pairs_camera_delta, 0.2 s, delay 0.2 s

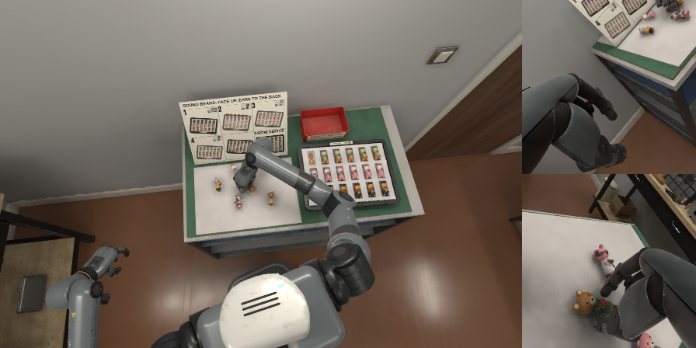R -61 50 1240, 0 36 93, -73 64 -24, 11, tips 17 28 124, 25 67 125, 6 44 75, -13 40 67. L -480 298 991, 2 36 93, -20 92 -35, 19, tips 17 -22 124, 26 -71 125, 6 -43 75, -13 -41 67. Base. Camera 2093, -1 -36 -93

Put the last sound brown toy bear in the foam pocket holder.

R: position x=+0 y=+1 z=+3 rotation rx=+0.1 ry=+0.0 rz=+0.0 grip=-7 thumb thumb_x=+0 thumb_y=+4 thumb_z=+0 index index_x=+0 index_y=-5 index_z=+0 middle middle_x=+0 middle_y=+0 middle_z=+0 ring ring_x=+0 ring_y=+0 ring_z=+0 | L: position x=+0 y=+1 z=+0 grip=+1 thumb thumb_x=+0 thumb_y=+0 thumb_z=+0 index index_x=+0 index_y=+0 index_z=+0 middle middle_x=+0 middle_y=+0 middle_z=+0 ring ring_x=+0 ring_y=+0 ring_z=-1 | base forward=+0 left=+0 turn_left=+0.0
